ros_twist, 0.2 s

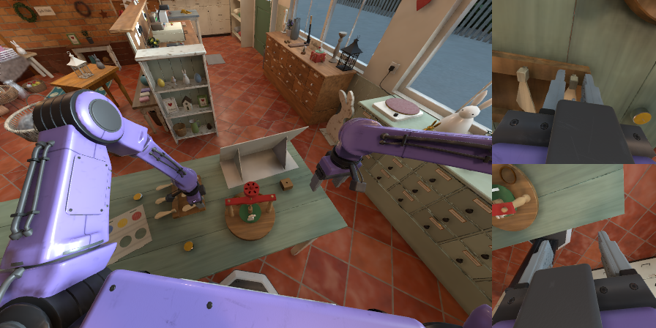R 441 -210 1069, 0 0 -100, 32 -95 0, 70. L 430 263 825, 3 -7 -100, -91 -42 0, 27. Base. Camera 125 10 1530, 62 8 -78, 13 -99 0

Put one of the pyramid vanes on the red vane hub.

right_twist: {linear: {x: 0.000, y: 0.000, z: 0.000}, angular: {x: 0.00, y: 0.00, z: 0.00}}
right_gripper: {position: 0.070}
left_twist: {linear: {x: -0.001, y: 0.000, z: 0.002}, angular: {x: 0.00, y: -0.04, z: 0.05}}
left_gripper: {position: 0.000}
cmd_vel: {linear: {x: 0.000, y: 0.000}, angular: {z: 0.00}}
